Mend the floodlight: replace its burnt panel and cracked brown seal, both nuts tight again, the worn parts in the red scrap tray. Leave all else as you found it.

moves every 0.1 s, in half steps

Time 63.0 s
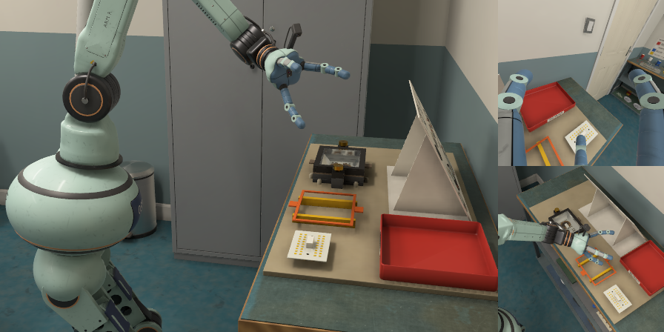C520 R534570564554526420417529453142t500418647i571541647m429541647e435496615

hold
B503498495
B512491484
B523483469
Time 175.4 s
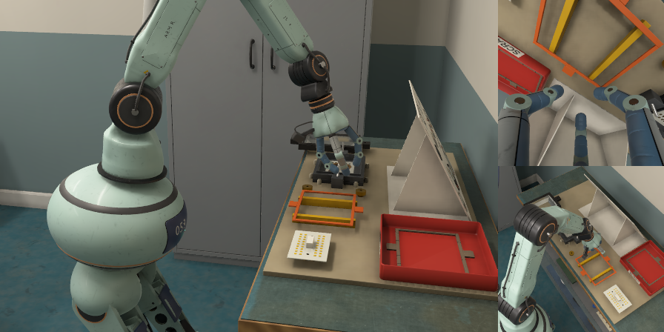C520 R558624597536593489513506599045t500465647i525514647m475514647e478501594

R512510593514502514500t500504499i493496498m507496498
R512510593514502517500t500505500i499500500m501500500
R512512590511502520500t500504499i497498499m503499499
R513512592509502523500t500507498i494497498m506497498
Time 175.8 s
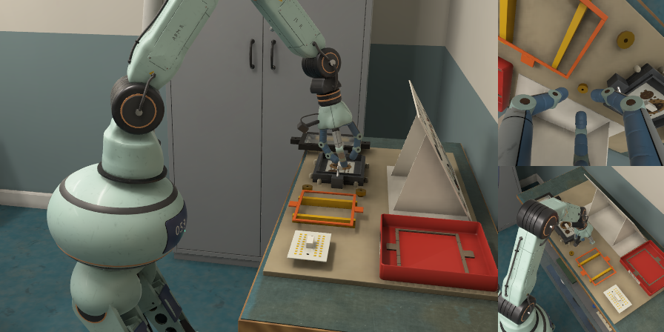C520 R560626617524597497515499599036t500471646i521513646m479513646e485506600

R513514592506502523500t500502500i502501500m498501500
R513514592504502521500i504502501m496502501
R512512593503504520500
R512510593503504517500m498501501
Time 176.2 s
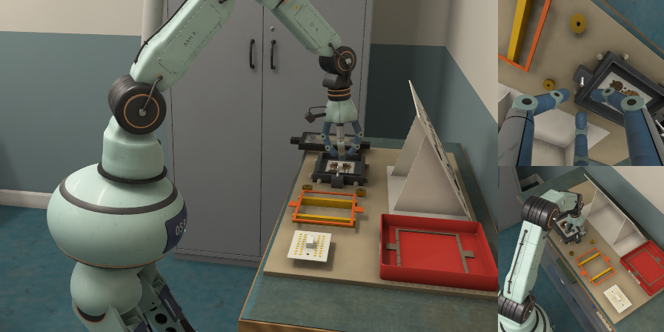C520 R562629638508600499518500598037t500473646i522513646m477513646e494514609

R512508590503502514500
R510508586501502510500
R507504569503502506500
R504502547
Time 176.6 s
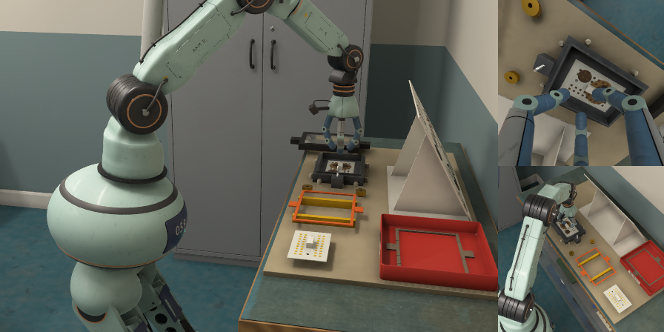C520 R564631656500600500520500598038t500473646i523513646m477514646e499523619

R501500521
hold
R500500500500500500500
hold
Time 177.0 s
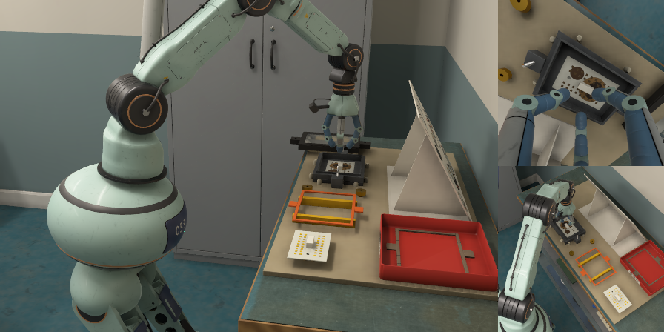C520 R564631659500600500520500598038t500473646i523513646m477514646e500524620

hold
R501516499
R503534497
R503554500
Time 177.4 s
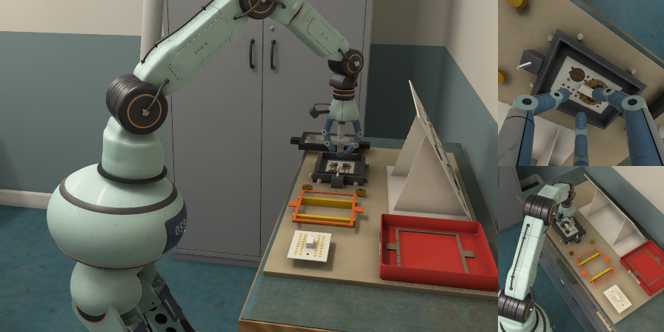C520 R565636658500600500520500598038t500473646i523513646m477514646e501525621

R501566501
R500556500
R500536500
R500518500
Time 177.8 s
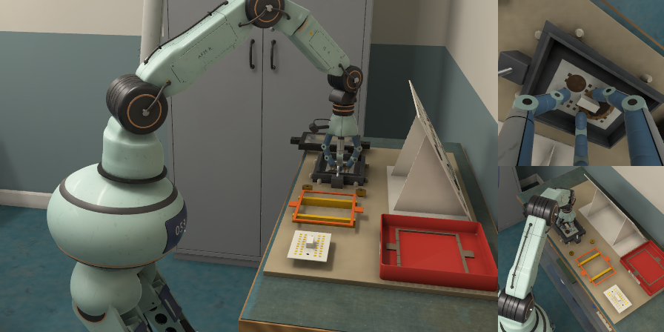C520 R565646659500600500520500598036t500475646i523513646m477514646e505531623

hold
Rt500497501
Rt500502501i496498500m504498500
hold
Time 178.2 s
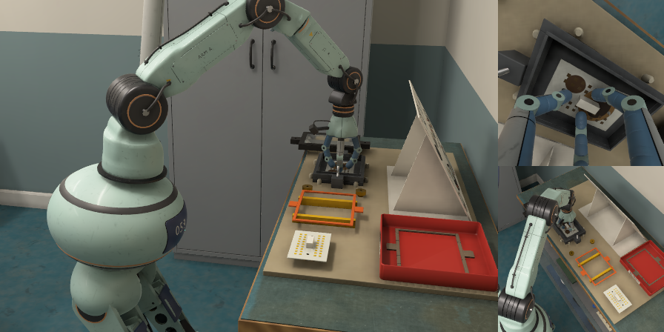C520 R565646659500600500520500598032t500477646i522513646m478513646e505531623

Rt500502501i496498500m504498500
Rt500504500i496498500m504497500
Rt500504500i496498500m504497500
Rt500504500i496498500m504497500
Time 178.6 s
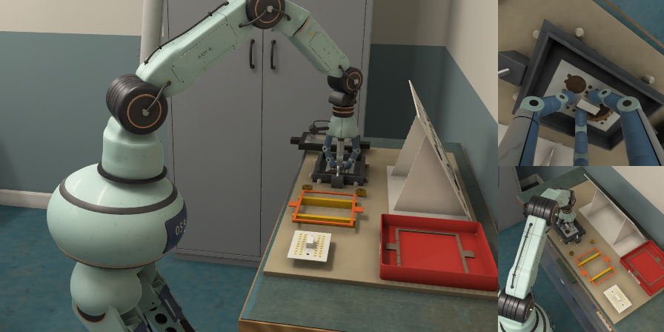C520 R565646659500600500520500598023t500482646i517510646m483510646e505531623

Rt500504500i496498500m504498500
Rt500504500i496498500m504498500
Rt500504500i496497500m504498500
Rt500504500i501500500m504498500
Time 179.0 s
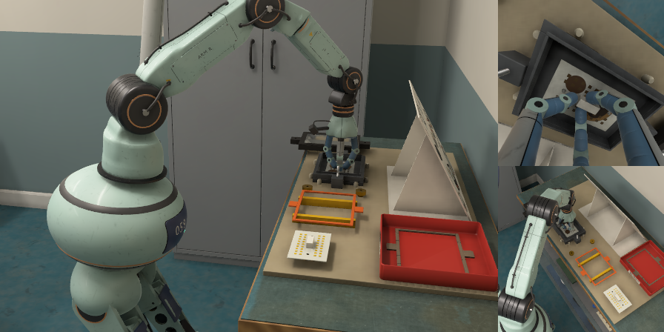C520 R565646659500600500520500598014t500486646i514508647m486508647e505531623

Rt500504500i501500500m500500499
Rt500504501m500501500
Rt500501499i496498498m504498498
R500502500t500505497i490494495m511494495
Rt500509494i485491492m516490491
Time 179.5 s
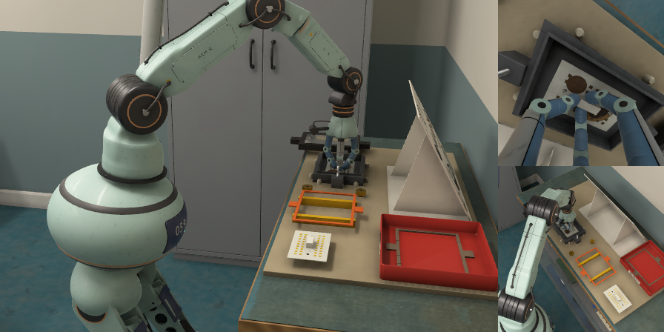C520 R565646659500600500520500598010t500490646i514507646m488506646e505531623

Ri486493493m514492492
Rt500506496i489496495m511495494
Rt500506497
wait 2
R500490500
R500476500
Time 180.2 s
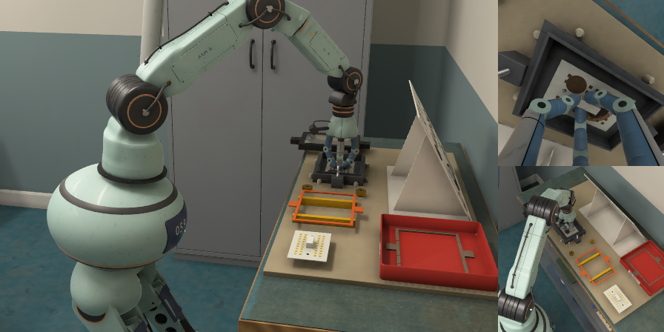C520 R565646658500600500520500598009t500490645i514507646m488506646e505531623

R500452500
R499432496
R497430475
R496444448i488495495m512495494
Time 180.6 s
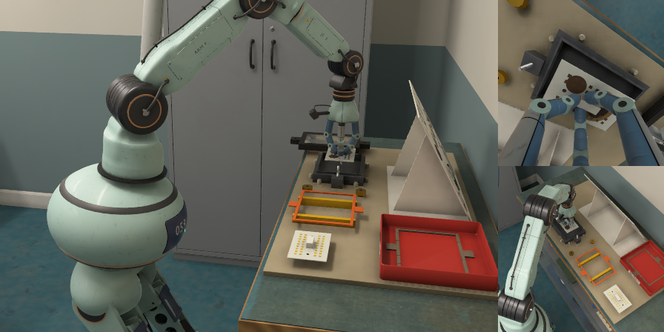C520 R564633656500600500520500598009t500490645i514507646m488506646e500524619

R496468422t500508496i487495494m514494493
R494490404t500509495i485494492m515493492
R493500397t500510495m516492491
R491500393
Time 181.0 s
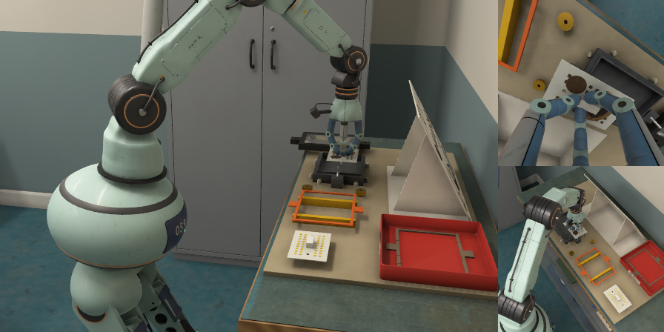C520 R563629637500600501520499598009t500490645i513507646m489506646e497517609

R493498394t500508496i486494493m514493492
R493500394t500507497i488495494m513494493
R493500394t500508496i486494493m515494492
R493500397t500509495i484493492m516493491
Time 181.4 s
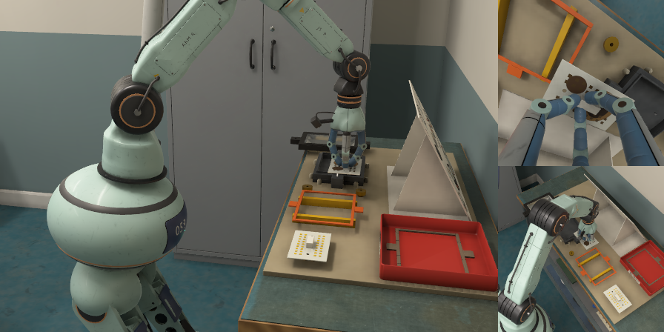C520 R561629614500600501520499598009t500491645i513507646m488505646e494513599

R493500394t500507496i487494493m514494493
R493500394t500506497i488495494m512495494
R491500395t500507496i487494493m514494492
R493500394t500509495i485493492m516493491
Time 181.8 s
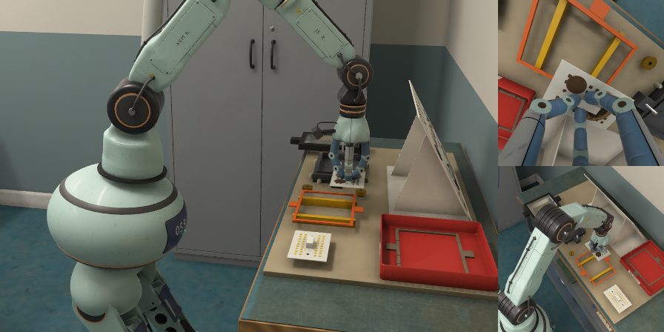C520 R560629591500600501520499598009t500491645i513507646m488506646e493511589

R498498394i484493491m517493490
R505498395t500508496i486494493m515494492
R517500398t500509495i484493491m517493490
R528500398
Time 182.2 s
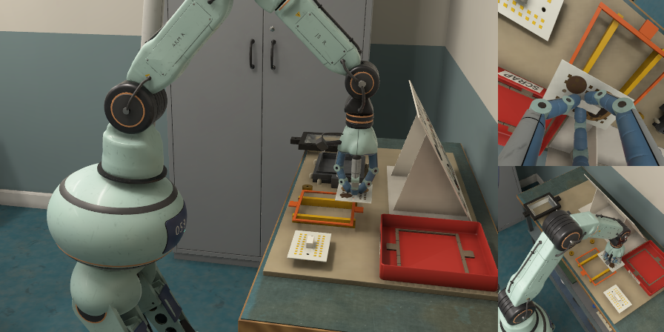C520 R561629568500600501520499598009t500491645i513507646m489506646e493512580

R541500402t500507496i487494493m514494492
R552500411t500508496i485494492m516494491
R563500419t500509495i484493491m517493490
R575500428
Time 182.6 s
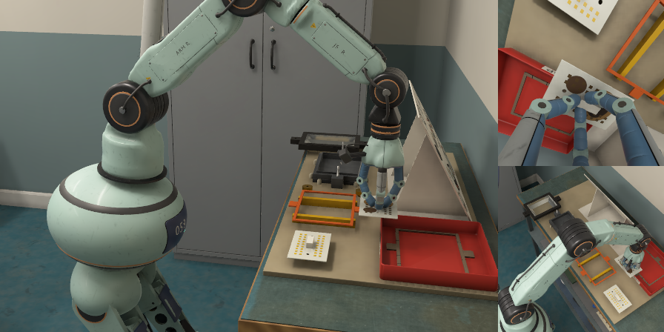C520 R572629548499600501520499598009t500491645i513507646m489506646e501521571

R583500439
R586504447
R579518460
R564532473
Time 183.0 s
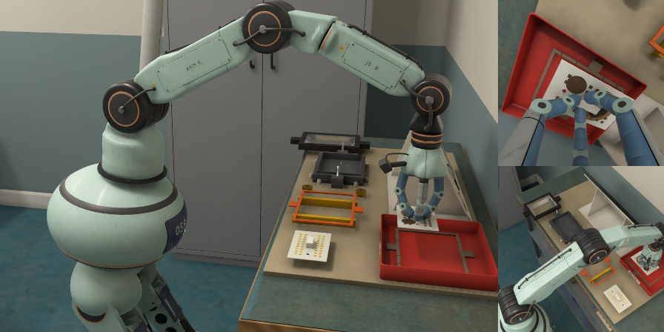C520 R589631537499600501520499598008t500491645i513507646m489506646e512540564

R538538487
R513536496
R500518500
R500506500
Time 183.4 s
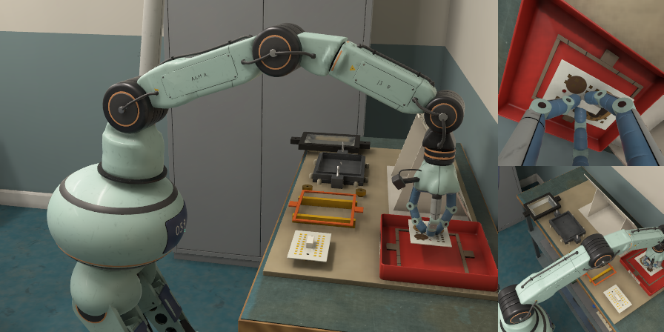C520 R594637535499600501520500598008t500491645i513507646m489506646e516548562

hold
hold
R499506499506500497500
R499516499510498496500
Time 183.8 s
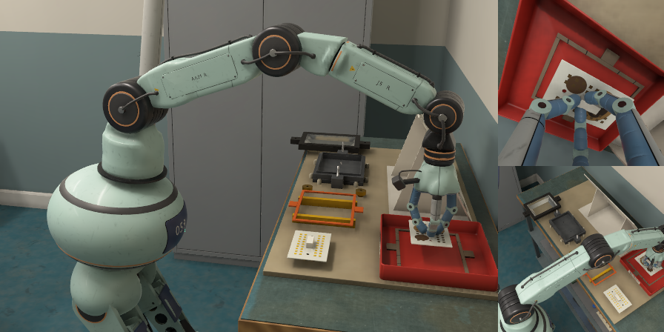C520 R594638535501600502520498598008t500491645i513507646m489506646e516548562

R499536499
R500552500
R500546500t500506497i486495493m515495492
R499530501t500504498i488496494m512496494
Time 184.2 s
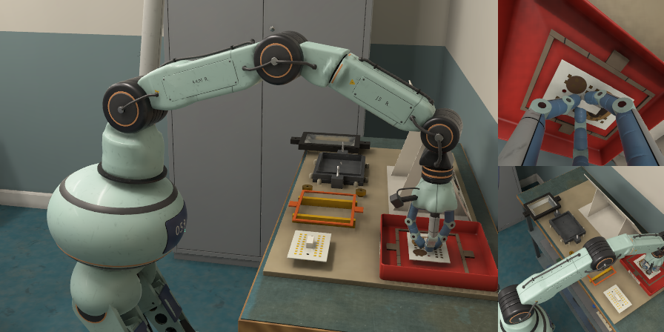C520 R594647535501600505519495598009t500491645i513507646m489506646e517553560

R499514501
hold
R500502500m513496493
hold
Rt500504498i491497496m510497495
Rt500501500i497499499m504499499
Rt500499500i501500500m499500500
Rt500497500i503502500m497502500
Rt500495500i504503500m496503500
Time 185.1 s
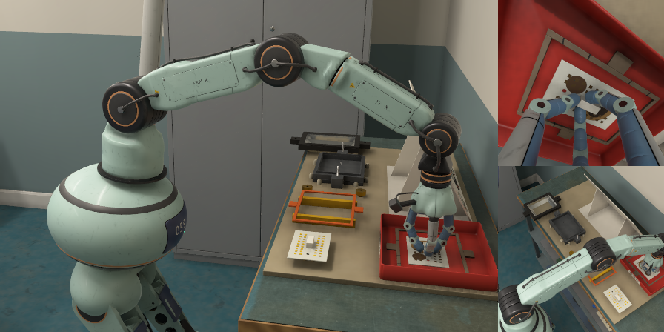C520 R594648535502600505519495598012t500489645i515507646m487506646e518553560

Rt500489501i507505500m493505500
Rt500487501i507505500m493505500
Rt500487502i507505501
R501500499t500490502i501501501m499501501
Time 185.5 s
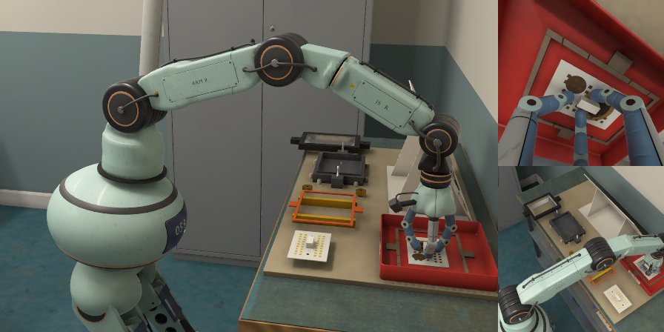C520 R594648535502600505519495598030t500479645i522512646m480511646e518553560

R501492499t500492502i498499500m501500500
R500478500t500489501i501500500m497502500
R500452500t500496500i502501500
R494430500500500497500t500502500
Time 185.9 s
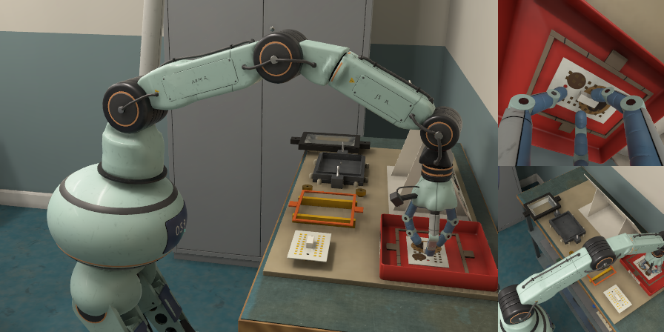C520 R594643535502600505519495598039t500468647i522513646m478513646e517551561

R476426499494500486500
R450436499489500475500
R425458499486500466500
R404480497483502463500t500501500
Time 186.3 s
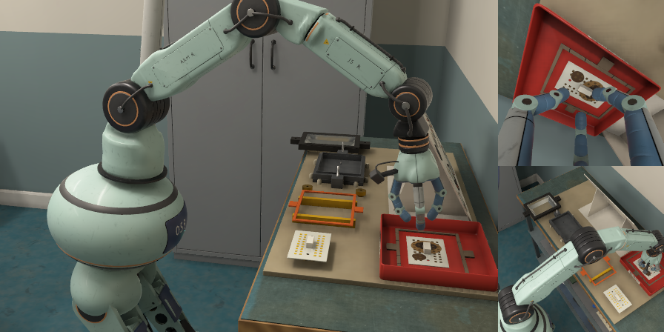C520 R585630534520598498518499598039t500472647i524513647m476513646e503526565

R394496496484502476500
R390500497490502490500
R394504496494502503500
R397504496499502513500
